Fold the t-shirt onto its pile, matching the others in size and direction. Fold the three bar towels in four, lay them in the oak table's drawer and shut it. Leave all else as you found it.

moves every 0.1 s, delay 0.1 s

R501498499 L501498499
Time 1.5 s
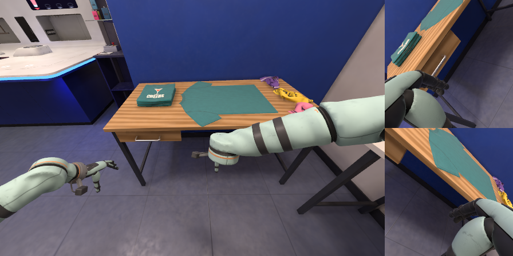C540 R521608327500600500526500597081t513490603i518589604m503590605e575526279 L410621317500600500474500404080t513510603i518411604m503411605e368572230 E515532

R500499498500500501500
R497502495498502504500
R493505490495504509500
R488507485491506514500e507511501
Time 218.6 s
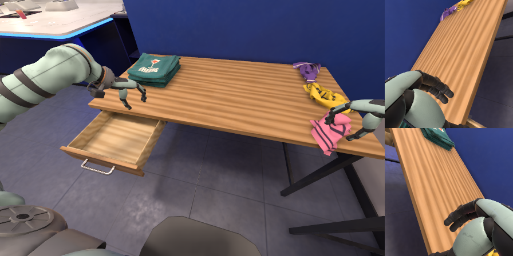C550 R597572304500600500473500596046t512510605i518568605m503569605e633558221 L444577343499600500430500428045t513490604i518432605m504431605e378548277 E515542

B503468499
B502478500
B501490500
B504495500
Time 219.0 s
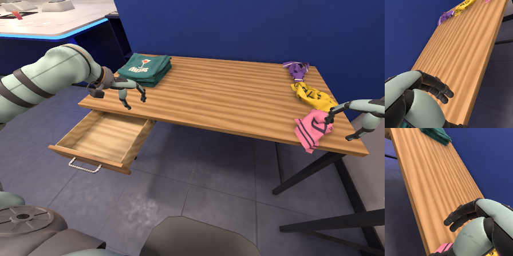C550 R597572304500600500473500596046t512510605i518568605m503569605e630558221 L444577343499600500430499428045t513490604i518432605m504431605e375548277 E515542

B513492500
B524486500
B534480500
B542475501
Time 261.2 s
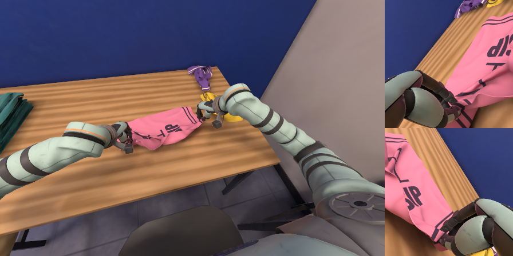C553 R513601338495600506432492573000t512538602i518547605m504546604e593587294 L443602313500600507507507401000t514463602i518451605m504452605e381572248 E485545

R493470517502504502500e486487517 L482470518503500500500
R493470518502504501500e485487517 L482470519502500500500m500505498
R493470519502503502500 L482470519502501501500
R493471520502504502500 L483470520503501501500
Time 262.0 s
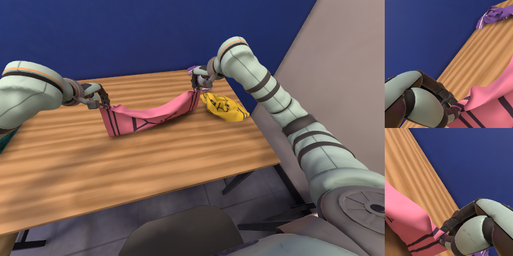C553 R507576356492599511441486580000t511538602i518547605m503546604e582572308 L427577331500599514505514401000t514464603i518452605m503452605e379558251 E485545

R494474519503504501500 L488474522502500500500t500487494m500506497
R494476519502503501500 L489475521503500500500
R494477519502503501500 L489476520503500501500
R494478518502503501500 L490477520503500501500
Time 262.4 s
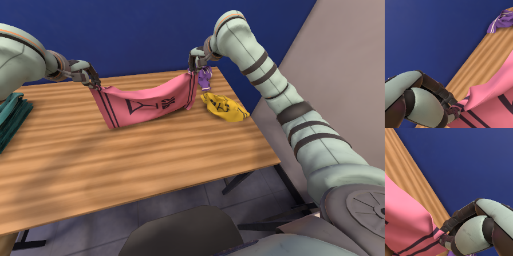C553 R504565366491599514445483582000t511538602i518547605m503546604e575565312 L422566342500599517505517402000t514464602i517452605m503452605e382553256 E485545

R495480517502503501500e482490507 L491478519
R495482515502503501500 L492480518502499500500
R496483514502502501500 L493482517502499500500
R496485513502502501500 L494483514502500500500
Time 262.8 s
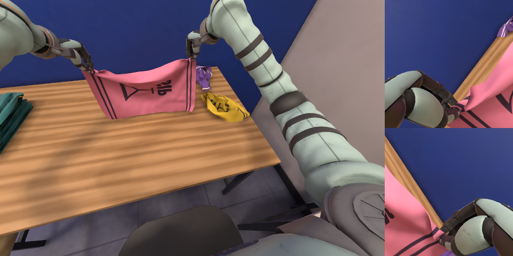C553 R501557373490598516449481584000t511538602i518547605m503546604e569560315 L418558350500598519505519402000t514464602i517452605m503452605e386549261 E485545

R497487511502502501500 L496486512502500501500
R499491505 L497492506
R500496500 L499496501501500500500
hold
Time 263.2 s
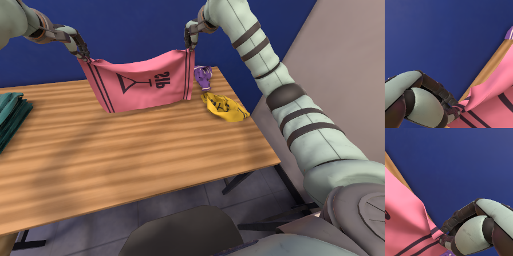C553 R500553378490598518451479585000t511538602i518547605m503546604e566557316 L416554355499598521505521402000t514464602i517452605m503452605e387548263 E485545

L501499498
hold
hold
hold
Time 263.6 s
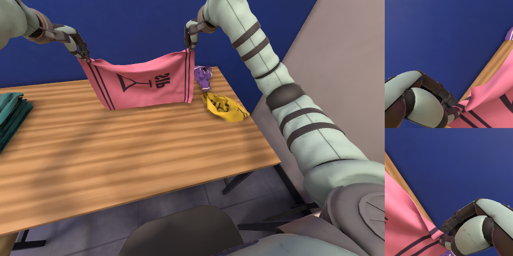C553 R500553378490598518451479585000t511538602i518547605m503546604e566557316 L416554355500598521505521402000t514464602i517452605m503452605e387548263 E485545

hold
L502498499
hold
hold
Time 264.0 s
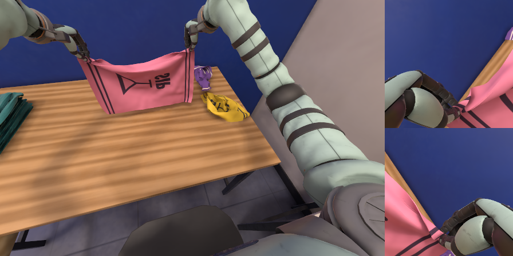C553 R500553378490598518451479585000t511538602i518547605m503546604e566557316 L416554355500598521505521402000t514464602i517452605m503452605e387548263 E485545

hold
hold
hold
hold
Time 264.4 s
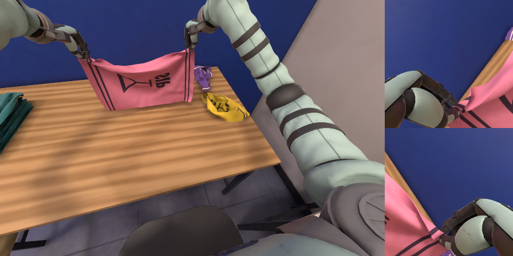C553 R500553378490598518451479585000t511538602i518547605m503546604e566557316 L416554355500598521505521402000t514464602i517452605m503452605e387548263 E485545

hold
hold
hold
hold
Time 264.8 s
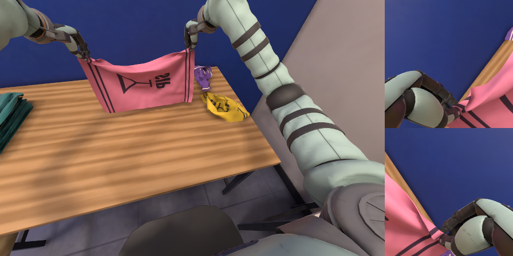C553 R500553378490598518451479585000t511538602i518547605m503546604e566557316 L416554355500598521505521402000t514464602i517452605m503452605e387548263 E485545

hold
hold
hold
hold
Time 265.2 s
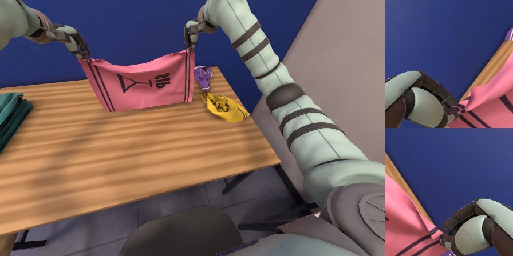C553 R500553378490598518451479585000t511538602i518547605m503546604e566557316 L416554355500598521505521402000t514464602i517452605m503452605e387548263 E485545

hold
hold
hold
hold
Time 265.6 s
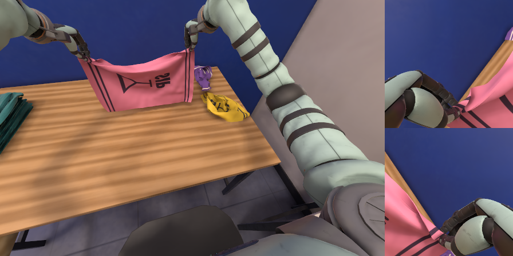C553 R500553378490598518451479585000t511538602i518547605m503546604e566557316 L416554355500598521505521402000t514464602i517452605m503452605e387548263 E485545

hold
hold
hold
hold
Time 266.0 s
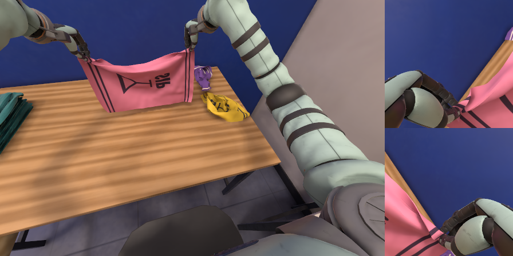C553 R500553378490598518451479585000t511538602i518547605m503546604e566557316 L416554355500598521505521402000t514464602i517452605m503452605e387548263 E485545

hold
hold
hold
hold
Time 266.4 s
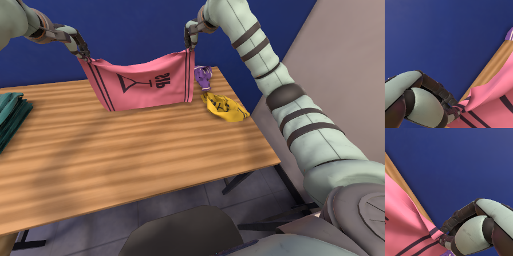C553 R500553378490598518451479585000t511538602i518547605m503546604e566557316 L416554355500598521505521402000t514464602i517452605m503452605e387548263 E485545

hold
hold
hold
hold
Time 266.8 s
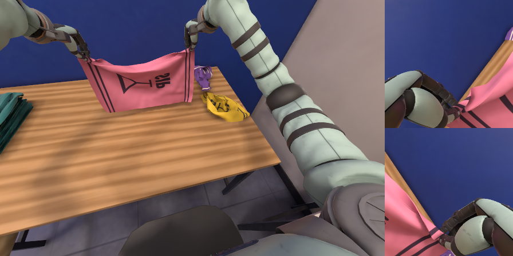C553 R500553378490598518451479585000t511538602i518547605m503546604e566557316 L416554355500598521505521402000t514464602i517452605m503452605e387548263 E485545

hold
hold
hold
R502504495499500500500 L500504494499500500500
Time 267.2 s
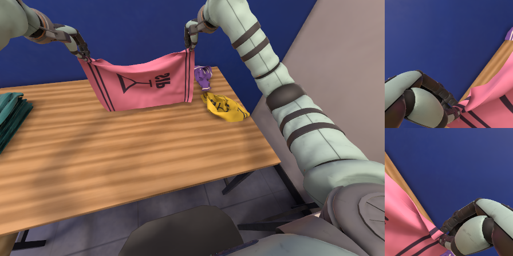C553 R500553378490598518451479585000t511538602i518547605m503546604e566557316 L416554355500598521505521402000t514464602i517452605m503452605e387548263 E485545

R504510491499500499500 L500510490
R506513489498500499500 L501513487498500500500
R506515487498500499500 L502514485
R506516485498500499500 L503516484498500500500
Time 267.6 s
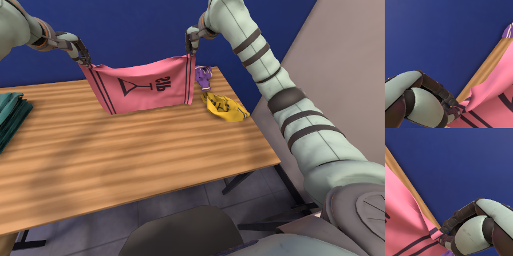C553 R501558374491598516451481585000t511538602i518547605m503546604e570562314 L416559351500598519505519402000t514464602i517452605m503452605e384551259 E485545

R506517483498500499500 L502517482497500500500
R506518481498500499500 L503518480497500500500
R506519479498500499500 L505518479498500500500
R506519477497500498500 L507519478497500500500
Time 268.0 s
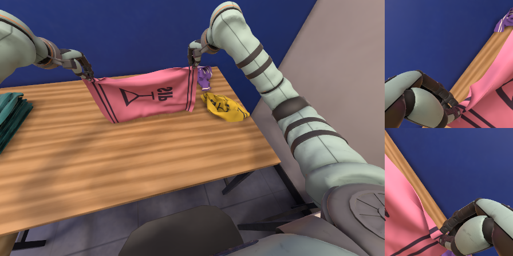C553 R504567367492599514451484586000t511538602i518547605m503546604e576567311 L417567343499599516505516401000t514464602i517452605m503452605e380554254 E485545

R506519476 L507519476
R506519475498500499500 L507520476497500499500
R506519475497500499500 L508520476497500499500
R507520475497500498500e509514491 L508520475497500500500
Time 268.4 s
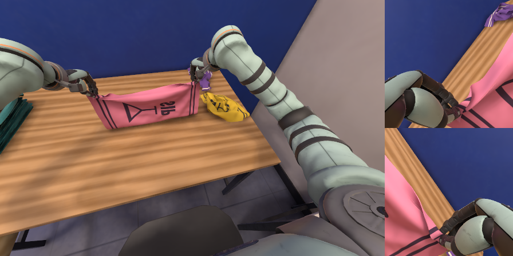C553 R506576356494599511451487586000t511538602i518547605m503546604e582573308 L420577333500599512505512401000t514464602i517452605m503452605e377558247 E485545

R507520476497500498500 L507520475496500500500
R506519476497500499500 L507519476496499500500
R506519476497500499500 L507518476497499500500
R507518476497500498500 L506518476497499500500
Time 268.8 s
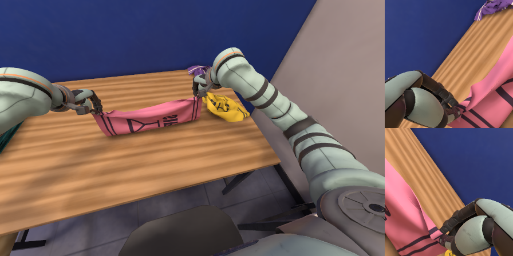C553 R509586346496600507451492587000t511538602i518547605m503546604e587578303 L424586322500600508506508401000t514464602i517452605m503452605e375560242 E485545

R507517477497500498500 L506517477497499499500
R506517478497500499500 L506516479497500499500
R505515480497499499500 L506515480497500500500
R505513481497500499500 L505514481497499500500
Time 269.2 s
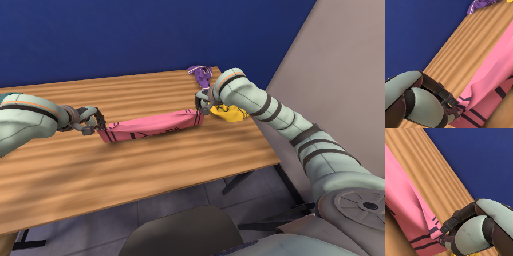C553 R512594336498600503450496587000t511538602i518547605m503546604e592581299 L426594313500600504507504400000t514464602i517452605m503452605e373562237 E485545

R505512482498500499500 L505512483498499500500
R504511484498500499500e503508492 L505511484498500500500
R503509487e501507493 L504508487498500500500
R502504493499500499500e501504497 L502504492
